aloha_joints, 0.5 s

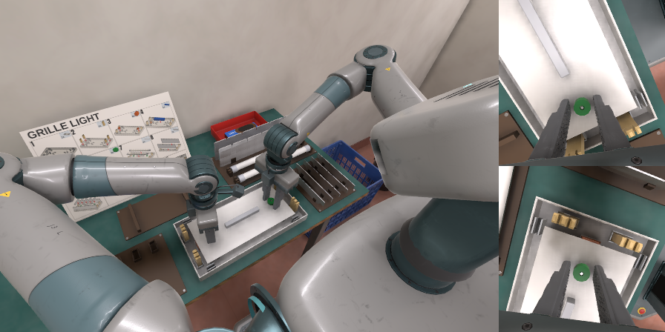R joints 97 30 -111 132 -98 73 -1, 424 -105 47, 0 0 -100, -98 -22 0, 35. L joints 97 31 -111 134 81 -73 -5, 417 114 48, 0 -1 -100, -96 30 0, 35. Torso joints 613. Base. Camera 54 221 734, 57 -37 -73, -51 -86 3
[1.692, 0.547, -1.945, 2.334, 1.421, -1.269, -0.081, 0.27, 1.692, 0.518, -1.941, 2.302, -1.703, 1.270, -0.011, 0.27, 0.613, 0.000, 0.000, 0.000]

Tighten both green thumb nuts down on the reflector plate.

[1.636, 0.560, -1.881, 2.334, 1.408, -1.335, 1.131, 0.27, 1.740, 0.500, -1.996, 2.301, -1.693, 1.218, -1.218, 0.27, 0.613, 0.000, 0.000, 0.000]
